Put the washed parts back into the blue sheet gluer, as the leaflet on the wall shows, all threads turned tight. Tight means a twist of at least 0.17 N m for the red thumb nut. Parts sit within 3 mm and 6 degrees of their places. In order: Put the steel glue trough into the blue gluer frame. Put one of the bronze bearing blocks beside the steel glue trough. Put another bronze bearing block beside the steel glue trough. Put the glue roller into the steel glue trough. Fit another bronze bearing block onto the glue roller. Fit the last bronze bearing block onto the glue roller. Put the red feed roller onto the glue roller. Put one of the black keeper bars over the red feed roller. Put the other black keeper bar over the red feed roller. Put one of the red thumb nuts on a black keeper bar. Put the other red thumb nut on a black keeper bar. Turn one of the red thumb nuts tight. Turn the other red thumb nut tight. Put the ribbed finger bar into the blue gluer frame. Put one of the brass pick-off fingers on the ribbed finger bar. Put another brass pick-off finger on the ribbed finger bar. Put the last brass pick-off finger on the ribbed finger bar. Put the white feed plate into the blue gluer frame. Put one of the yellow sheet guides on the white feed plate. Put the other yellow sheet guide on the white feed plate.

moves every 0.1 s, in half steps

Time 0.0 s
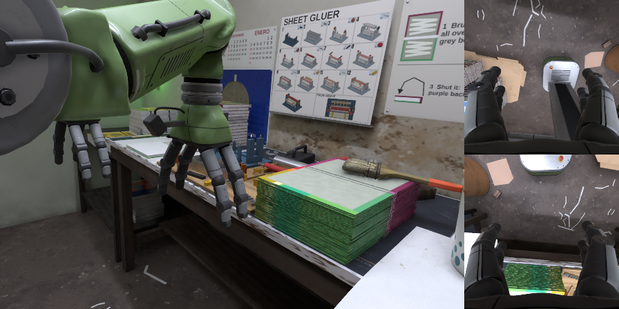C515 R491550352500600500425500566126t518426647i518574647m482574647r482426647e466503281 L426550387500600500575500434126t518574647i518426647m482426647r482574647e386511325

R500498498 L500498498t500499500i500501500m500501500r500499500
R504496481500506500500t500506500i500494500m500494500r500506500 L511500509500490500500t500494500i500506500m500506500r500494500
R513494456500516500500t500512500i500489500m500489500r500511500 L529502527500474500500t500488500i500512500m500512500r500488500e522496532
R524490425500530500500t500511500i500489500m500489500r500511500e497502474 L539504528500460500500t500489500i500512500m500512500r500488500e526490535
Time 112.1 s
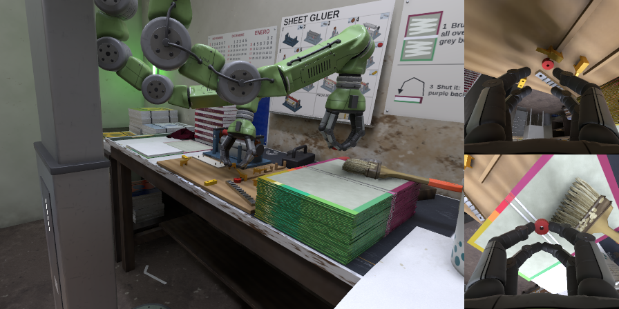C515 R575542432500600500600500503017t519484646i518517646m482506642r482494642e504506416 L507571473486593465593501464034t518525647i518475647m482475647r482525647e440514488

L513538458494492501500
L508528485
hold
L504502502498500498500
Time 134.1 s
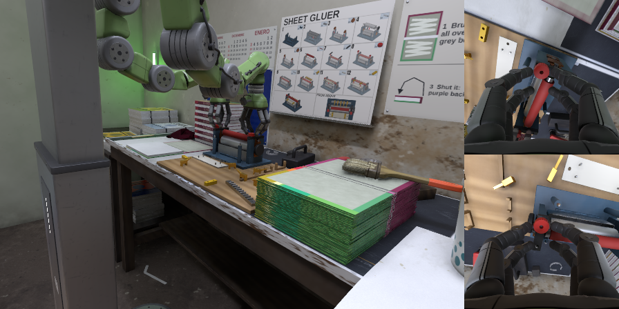C515 R524551526503600505414500551029t519477646i518523647m482521647r482478647e493505453 L488551562505600498541500591028t518522647i518478647m482479646r482521646e434505509

R488502503500388500500 L508502515500384500500
R486500504500386500500 L504500516500384500500m500499500r500501500
R486502500500386500500 L500500516500382500500
R487500495500388500500 L496502515500384500500
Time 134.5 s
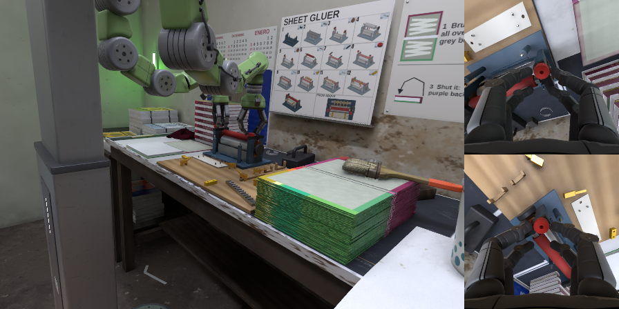C515 R520551526499600505403500474029t519477646i518523647m482522647r482478647e492503453 L488551566505600502461500592029t518522647i518478647m482478646r482522646e435509511

R487500491500388500500 L493500513500384500500
R489500489500388500500 L491500511500384500500
R490502487500386500500 L489500509500384500500
R494502485500388500500 L489500505500384500500
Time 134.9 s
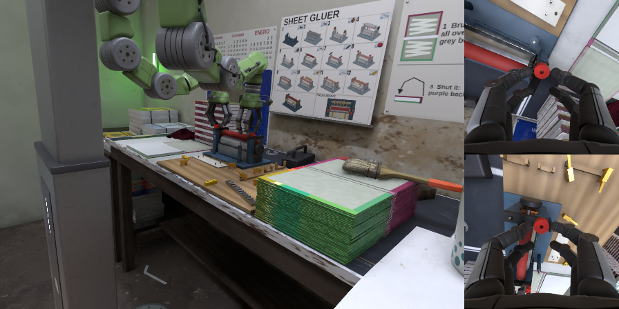C515 R518551524495600503451500413029t519477646i518523647m482522647r482478647e492500452 L486550568502600505406500535029t518522647i518478647m482478646r482522646e435511511

R496502484500388500500 L486500502500384500500
R500500484500386500500 L486502500500384500500
R502500484500388500500 L485502496500384500500
R506502483500388500500 L487502491500384500500
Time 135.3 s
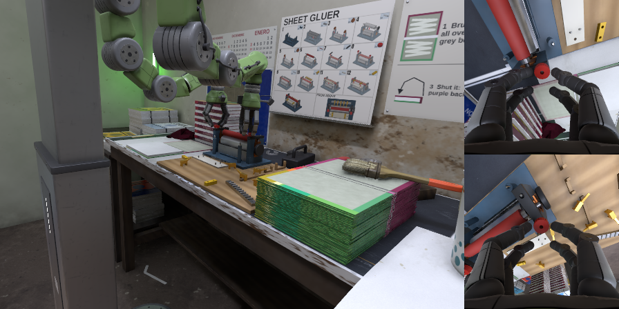C515 R517551521495600499527500404029t519477646i518523647m482522647r482478647e491496451 L482551568498600505411500454029t518522647i518478647m482478646r482522646e435514512

R510502483500388500500 L491500489500384500500
R512502485500386500500 L492500487500384500500
R515500488500386500500 L494500485500384500500
R515502490500394500500 L496502484500392500500
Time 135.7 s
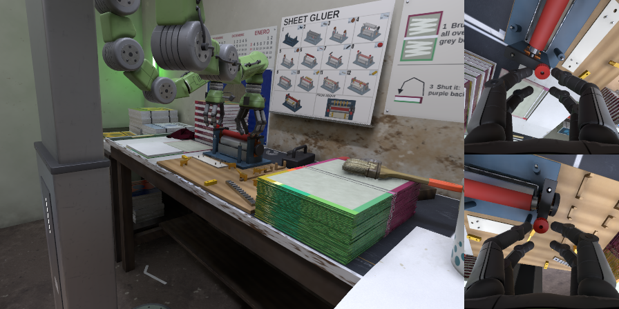C515 R519551518498600496588500452029t519477646i518523647m482522647r482478647e491493450 L480551565495600502472501404029t518522647i518478647m482478646r482522646e435515511

R511504495500432500500 L499504490500430502500
R506508497 L502508496
L502506498500496500500
R502504500500500500500
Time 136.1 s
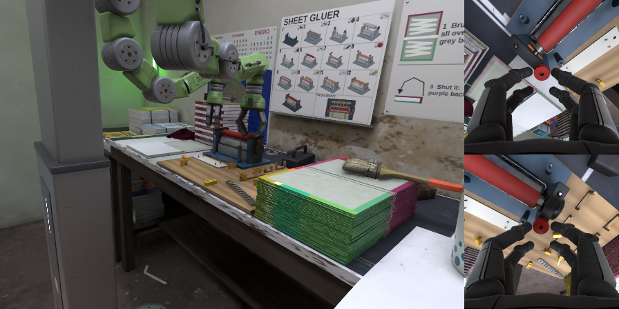C515 R520552518499600495596500471029t519477646i518523647m482522647r482478647e491492450 L480552564495600501493501400029t518522647i518478647m482478646r482522646e434515511

L502500500
hold
Rt499502501i500497500m500497500r500503500 Lt500497500i500503500m500502500r500498500
R502500500500502502500t499504501i500495500m500494500r500505500 L502500500500502500500t500495500i500505500m500504500r500496500
R502502500500504502500i500495500 L502500500500504500500t500495500i500505500m500504500r500496500
R502502500500510500500t500505500i500495500r500504500 L502500502500510500500t500496500i500505500m500504500r500496500
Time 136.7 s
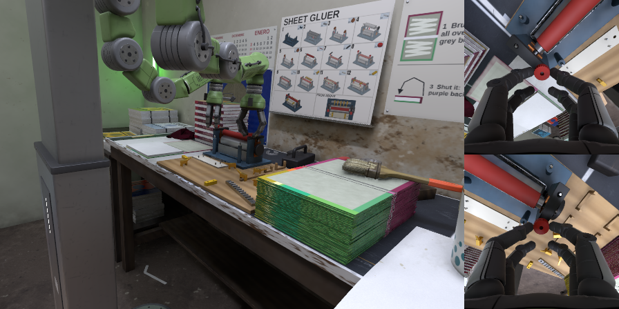C515 R520552518498600495595501470022t518481647i518519647m482518647r482482647e491492450 L480552565495600501492501400022t518519647i518481647m482481646r482519646e434515511

R500502500500522500500t500505498i500494498m500495498r500505498 L504502504500522500500t500498499i500503499m500502499r500498499
R494502503500560500500t500508497i500490496m500491496r500510496 L505502508500560502500t500495498i500508497m500506498r500494498
R491502507500596500500t500510496i500487495m500487495r500512495 L507502511500598502500t500491496i500512495m500510496r500490496
R489500511500618500500m500490496 L511500513498620500500t500491496i500512495m500510496r500490496
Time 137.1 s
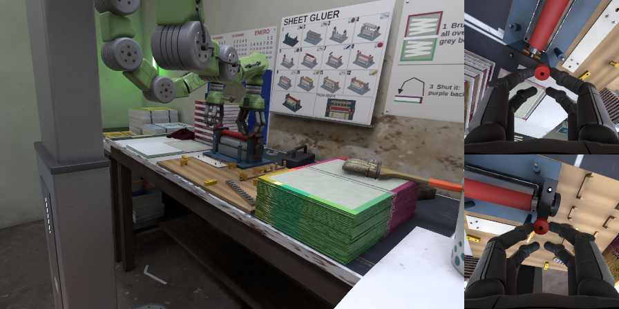C515 R519552518497600496577500436019t518482647i518517646m482509644r482491643e491494450 L481552566495600503454500411019t519518646i518483646m482487645r482513645e435514511

R491500513500622500500t501510496i500487495m500494498r500506498 L515500512498624500500t500490496i500513495m500508497r500492497
R496500517500624500500 L517500510500624500500t500491497m500504499r500496499
R500500516500624502500 L519500506502624500500
R504500516500624502500 L520500502500624500500
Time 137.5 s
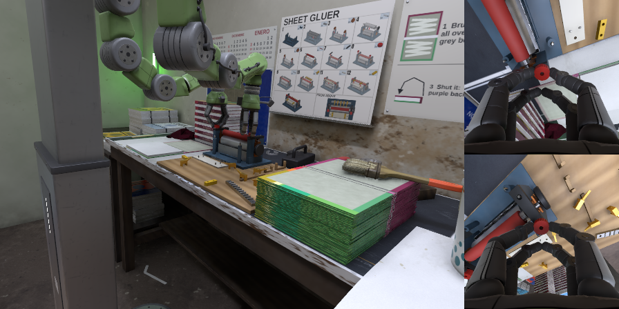C515 R517552522495600500502500400018t519483646i518517646m482507643r482493643e491498451 L483552568499600505403500478018t519517646i518483646m482493642r482507642e435513511

R508500515500624500500 L520500498500626500500
R512500515500624500500 L519500494500626500500
R515500512500624500500 L517500490500624500500
R517500508500624500500 L515500488500624500500
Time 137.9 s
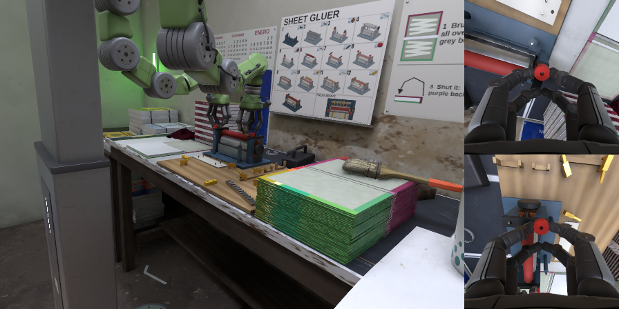C515 R519552525496600504425500434018t519483646i518517646m482507643r482494643e492502452 L487552568503600504421500561018t519517646i518483646m482493643r482507643e435510511

R519500506500624500500 L512500485500624500500
R520500502500624500500 L510500483500624500500
R520500498500624500500 L506500481500624500500
R519500494500624500500 L502500482500626500500
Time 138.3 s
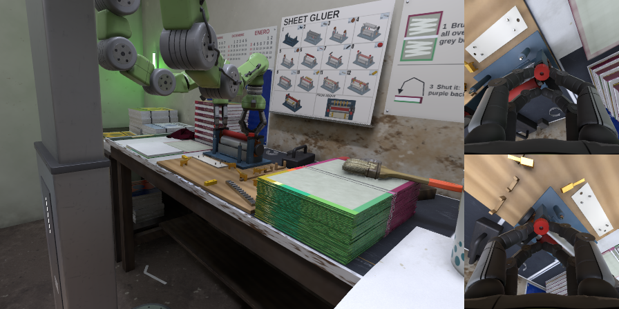C515 R522552526501600506401500516018t519483646i518517646m482507643r482494643e493505453 L489552564505600500496500600018t519517646i518483646m482493643r482507643e434507510

R519500490500624500500 L498500482500626500500
R517500486500624500500 L494500483500626500500
R514500484500622502500 L490500485500624500500
R510500483500622502500 L489500489500624500500
